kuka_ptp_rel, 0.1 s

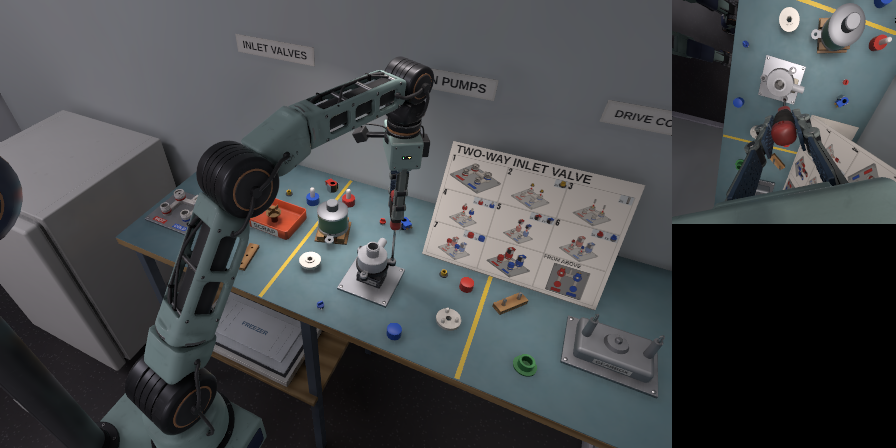R joints 10 29 -14 61 7 91 36, 552 -178 245, -1 0 -100, 86 52 -1, 31. Torso joints 296. Base. Camera -159 -410 868, 65 35 -68, 46 -89 -2

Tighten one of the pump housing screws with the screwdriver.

PTP_REL {A1 -1.23, A2 0.16, A3 -2.11, A4 0.17, A5 1.15, A6 -0.21, A7 11.38}
GRIP(0.1)
